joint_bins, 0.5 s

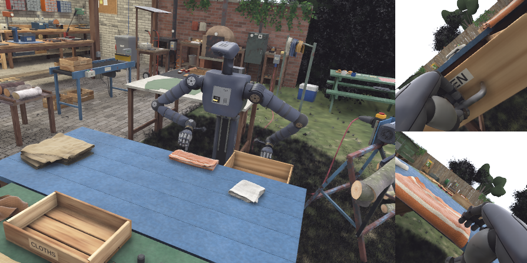R joints 16 53 -83 131 -60 -66 95, 380 -109 820, 64 17 -75, 72 19 66, 65, tips 15 7 125, 21 87 126, 4 87 125, -12 87 122, -27 87 110. L joints -23 67 -93 104 -94 -98 142, 98 338 705, 59 2 -81, -81 -1 -59, 0, tips 15 -37 123, 18 -51 124, 5 -50 125, -12 -53 121, -27 -52 108. Torso joints 671. Base. Camera 1912 585 1621, -86 -35 -38, -41 91 9

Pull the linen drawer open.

128 128 128 128 128 128 128 174 128 128 128 128 128 128 128 128 128 128 128 128 128 128 128 124 125 127 124 125 123 129 0 128 128 128 128 128 128 128 128 128 128 128 128 127 127 128 128 128 128 128
